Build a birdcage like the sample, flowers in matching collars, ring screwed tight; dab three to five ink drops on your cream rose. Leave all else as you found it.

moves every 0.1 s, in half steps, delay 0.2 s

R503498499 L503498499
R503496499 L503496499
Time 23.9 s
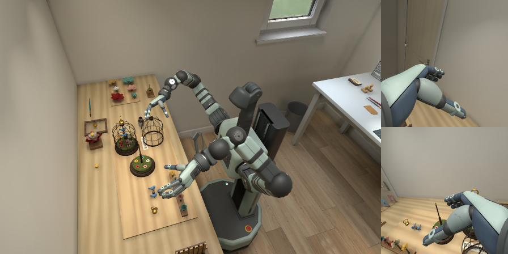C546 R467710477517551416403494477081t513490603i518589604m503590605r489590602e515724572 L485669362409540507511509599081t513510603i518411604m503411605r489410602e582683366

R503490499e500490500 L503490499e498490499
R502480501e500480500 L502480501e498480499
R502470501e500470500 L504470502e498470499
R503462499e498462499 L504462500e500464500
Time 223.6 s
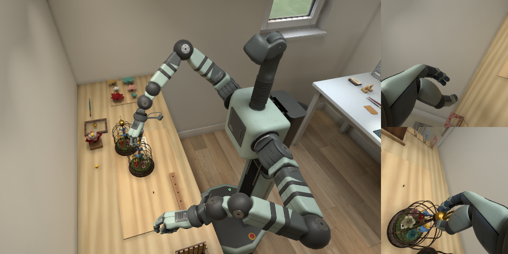C546 R446726447500600500452500412018t508523604i520551605m506557606r492535548e498639512 L485702335461591486592540501032t512483604i520438605m506438605r492467555e594675323

Rt501494500i500509500m500506500r500500502
Rt503492501i500514500m499510500r500499505
Ri499512500m499507500
Rt503496500i499505500m499502500r500500505
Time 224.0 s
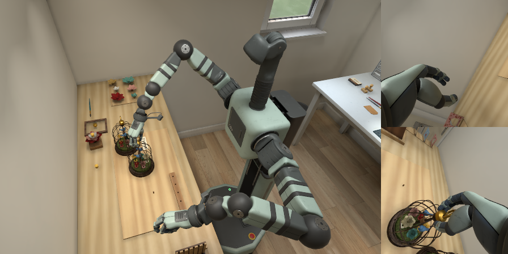C546 R446726447500600500451500413027t509519604i521557605m506561605r492535549e498639512 L485702335461591486592540501032t512483604i520438605m506438605r492467555e594675323

Rm500498500r500500503
Ri500499500r500500502
Rr500500501
hold
hold
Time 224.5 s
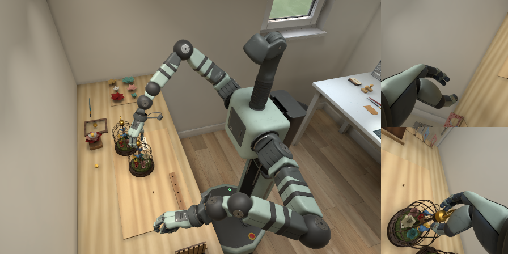C546 R446726447500600500451500413037t512514604i520564605m506564605r492534555e498639512 L485702335461591486592540501032t512483604i520438605m506438605r492467555e594675323

R501498504500452500500
R499496506500402500500t501506500i500497500m500497500
R495498507500384500500t500501500i500499500m500499500
R498502504500384500500t500503500i500498500m500498500
R502502502500384500500t501511498i499494499m499494498r500500499
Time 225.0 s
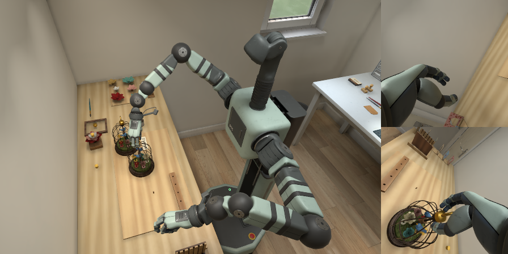C546 R445725448500600500495500400033t513517604i520563605m506563605r492534555e495642511 L486702335460591486592540501032t512483604i520438605m506438605r492467555e594675323

R504500500500382500500t500501500i500499500m500499500r500500501
R506498501500382500500t500497501m500501501r500500501
R506498501500392498500t499496501i501500500m500501501
R506498501500434498500t500498500i500496500m500496500
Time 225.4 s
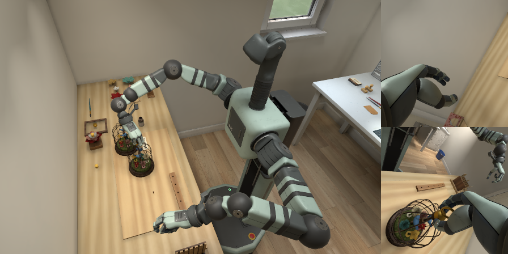C546 R445726447499600500574500433026t513521604i519560605m505560605r492534555e487656498 L485702335461591486592540501032t512483604i520438605m506438605r492467555e594675323

R504498502500476500500t500499500m500495500
Ri500496500m500495500
Ri500496500m500495500
Ri500496500m500495500
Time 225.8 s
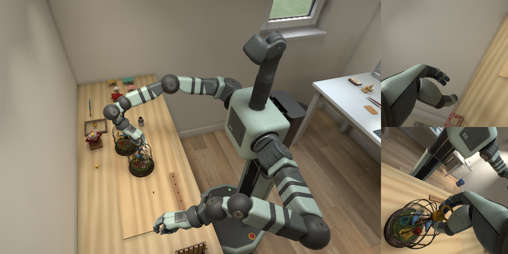C546 R445726447500600499595500468027t513518604i520557605m505557605r492534556e484668487 L485702335461591486592540501032t512483604i520438605m506438605r492467555e594675323

Ri500496500m500495500
R504500502i500496500m500499500
Ri500496500
Rt500507499i499498499m500496498r500500499
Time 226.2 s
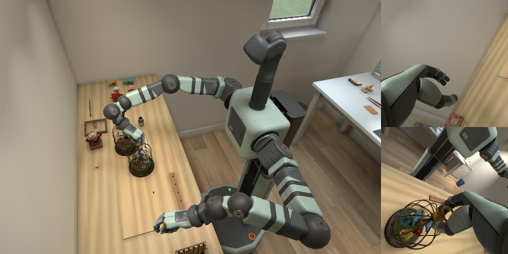C546 R445726447500600499595500468023t513517604i520553605m505552606r492534556e484668487 L485702335461591486592540501032t512483604i520438605m506438605r492467555e594675323

Rt501518496i499494497m500491496r500500497
Rt502526491i498489495m499487494
Rt502519494i499491496m499490495r500500498
R502504502t501517495i499492497r500500498
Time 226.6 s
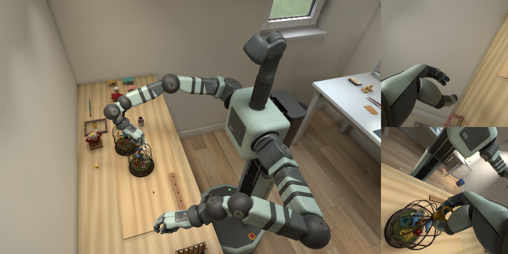C546 R445726447500600499595500468017t513521604i520551605m506551605r492534554e484668487 L485702335461591486592540501032t512483604i520438605m506438605r492466555e594675323

R504508502500502500500t501517495m500489495r500500498
R504508502500518500500t501519494i498491497r500500498
R501508504500532500500t502523493i498490497m499488495r500500498
R501508504500540500500t503526491i498489496m499487494r500500498
